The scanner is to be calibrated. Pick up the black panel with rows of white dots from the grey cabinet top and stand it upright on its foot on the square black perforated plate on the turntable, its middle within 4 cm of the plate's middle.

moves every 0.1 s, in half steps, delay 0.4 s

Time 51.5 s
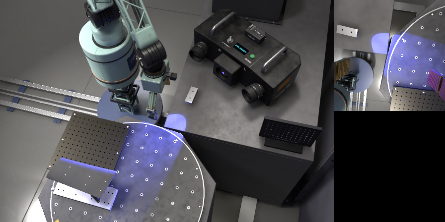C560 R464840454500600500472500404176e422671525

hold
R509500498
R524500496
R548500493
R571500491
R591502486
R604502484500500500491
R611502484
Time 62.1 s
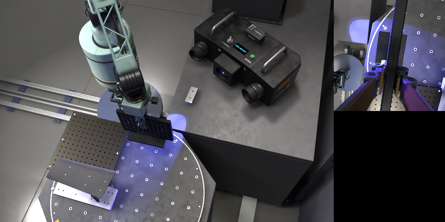C560 R443851433502600500472500404015e417677507

R386494492
R386494492
R386494492
R386496491
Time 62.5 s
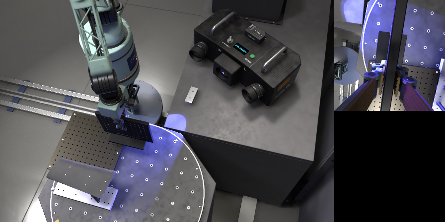C560 R419851432502600500472500404015e405676507

R388500491
R396508491
R409516493
R429526494
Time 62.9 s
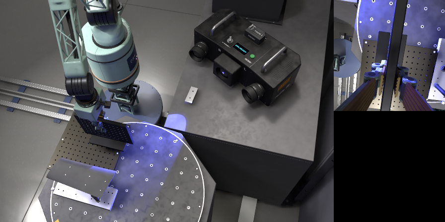C560 R395851431502600500472500404015e393675507

R451530496
R474528497
R488518497
R499506498
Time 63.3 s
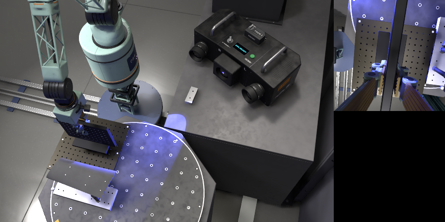C560 R375854429501600500472500404015e383677504

hold
R500494500
hold
hold
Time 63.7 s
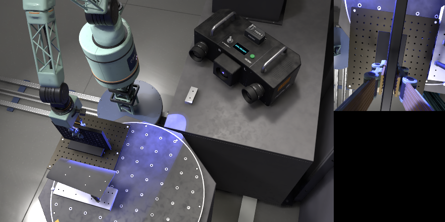C560 R370861429500600500472500404015e379680498

hold
R502494501
R502498501
R500502500
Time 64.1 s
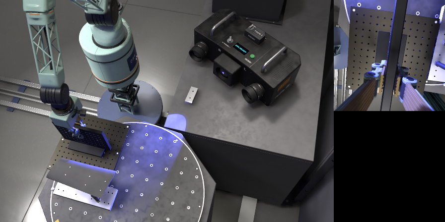C560 R370861429500600500472500404015e379681497

R500502500
R500502500
R500502500
R500504500
